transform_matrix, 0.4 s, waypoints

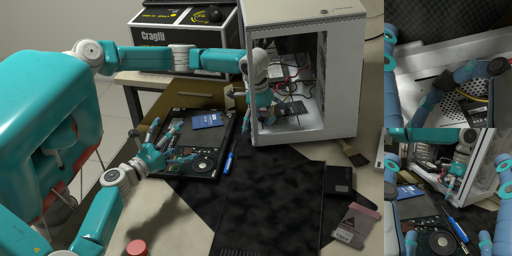R 386 150 147, 38 92 5, 82 -31 -48, 126, tips 0 -73 123, 72 0 123, 0 72 123, -72 0 123. L 555 420 36, 6 6 -100, -80 60 -1, 20, tips 0 17 110, 76 0 122, 0 -16 110, -90 0 114. Camera 906 -751 936, -37 72 -59, 92 36 -14
right matrix: 0.426 0.820 0.383 0.386 -0.225 -0.315 0.922 0.150 0.876 -0.479 0.050 0.147; gripper: 0.126; thumb: 0.000 -0.073 0.123; index: 0.072 0.000 0.123; middle: 0.000 0.072 0.123; ring: -0.072 0.000 0.123
left matrix: -0.594 -0.802 0.063 0.555 -0.800 0.597 0.061 0.420 -0.086 -0.014 -0.996 0.036; gripper: 0.020; thumb: 0.000 0.017 0.110; index: 0.076 0.000 0.122; middle: 0.000 -0.016 0.110; ring: -0.090 0.000 0.114

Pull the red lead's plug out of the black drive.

right matrix: 0.429 0.823 0.373 0.386 -0.220 -0.305 0.927 0.150 0.876 -0.480 0.050 0.147
left matrix: -0.602 -0.792 0.107 0.555 -0.789 0.610 0.075 0.420 -0.125 -0.040 -0.991 0.053; gripper: 0.005; thumb: 0.000 0.008 0.105; middle: 0.000 -0.003 0.102; ring: -0.083 0.000 0.119
